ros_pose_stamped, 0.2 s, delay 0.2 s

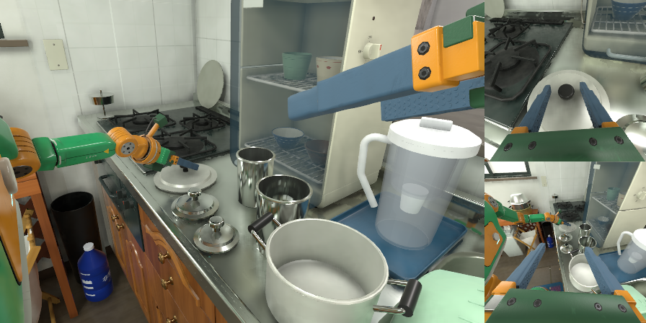R 356 -133 1210, 17 90 -41, 97 -23 -10, 80. L 492 452 896, 78 29 -55, 35 -94 1, 58. Camera 159 -257 1265, 55 72 -42, 80 -59 2
right_pose: {position: {x: 0.3564, y: -0.1329, z: 1.2104}, orientation: {x: -0.675, y: -0.497, z: -0.400, w: 0.371}}
right_gripper: {position: 0.0800}
left_pose: {position: {x: 0.4924, y: 0.4521, z: 0.8957}, orientation: {x: -0.866, y: -0.157, z: -0.468, w: 0.082}}
left_gripper: {position: 0.0580}

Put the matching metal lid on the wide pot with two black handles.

right_pose: {position: {x: 0.3563, y: -0.1334, z: 1.2104}, orientation: {x: -0.675, y: -0.497, z: -0.401, w: 0.371}}
left_pose: {position: {x: 0.4922, y: 0.4525, z: 0.8961}, orientation: {x: -0.866, y: -0.157, z: -0.468, w: 0.082}}
left_gripper: {position: 0.0225}
